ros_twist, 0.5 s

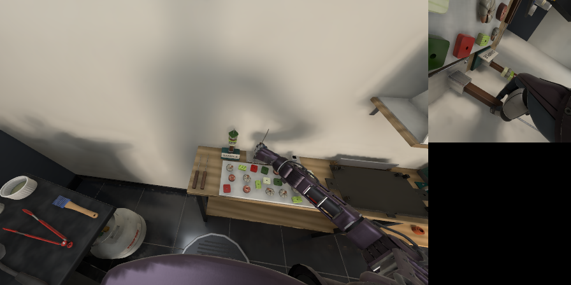R 546 -148 115, 97 5 -23, -5 100 1, 4, tips 13 27 104, 13 50 105, 5 38 53, -8 35 47, -18 35 42. Base. Head 8 52. Camera 125 8 648, 61 9 -79, 14 -99 0

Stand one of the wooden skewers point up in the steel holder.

twist: {linear: {x: -0.001, y: -0.001, z: -0.025}, angular: {x: 0.00, y: 0.00, z: 0.00}}
gripper: {position: 0.000}
thumb: {thumb_x: 0.000, thumb_y: 0.000, thumb_z: 0.000}
index: {index_x: 0.000, index_y: 0.000, index_z: 0.000}
middle: {middle_x: 0.000, middle_y: 0.000, middle_z: 0.000}
ring: {ring_x: 0.000, ring_y: 0.000, ring_z: 0.000}
little: {little_x: 0.000, little_y: 0.000, little_z: 0.000}
cmd_vel: {linear: {x: 0.000, y: 0.000}, angular: {z: 0.000}}
head: {pan: 0.00, tilt: 0.00}
